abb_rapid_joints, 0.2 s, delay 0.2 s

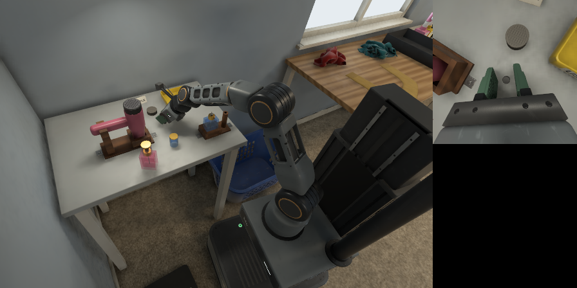R joints 63 30 93 37 24 128, 375 -513 32, 49 -42 -76, -65 -76 0, 33. Torso joints 290. Base. Camera 488 230 721, -30 -59 -75, -93 35 9
MoveAbsJ [62.8,29.6,93.2,37.4,23.7,128.0], vmax, fine, tool0;
g_MoveTo 32.6;
Set_torso [289.5];
Set_base [0.0,0.0,0.0];

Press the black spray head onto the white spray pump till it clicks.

MoveAbsJ [62.7,30.5,93.6,39.3,22.6,125.9], vmax, fine, tool0;
g_MoveTo 32.1;
